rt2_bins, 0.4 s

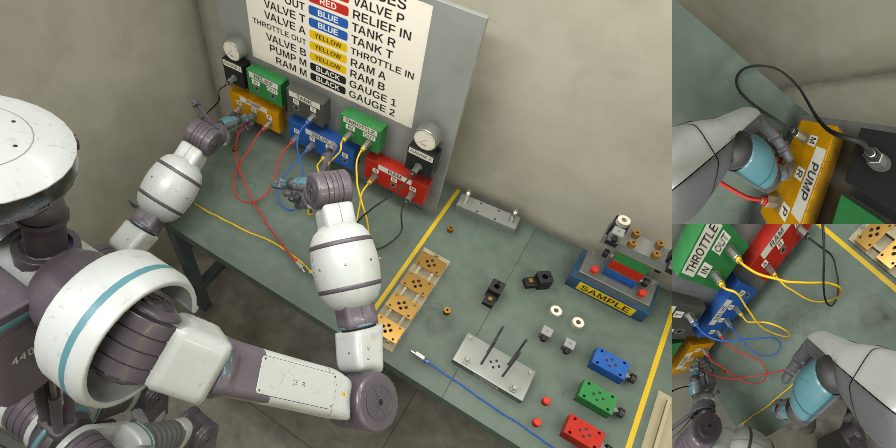R 594 -66 1027, -6 93 -35, 40 -30 -87, 16, tips 22 32 153, 23 83 155, 9 55 93. L 844 276 902, 97 -20 -13, 0 -55 84, 2, tips 22 -51 151, 33 -72 154, 8 -76 154. Base. Camera -68 -651 2067, 50 32 -80, 56 -83 2

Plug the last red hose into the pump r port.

0 128 128 128 128 128 128 220 128 128 128 128 128 128 128 128 128 131 127 128 136 128 127 255 128 128 128 128 128 128 128 128 128 128 128 128
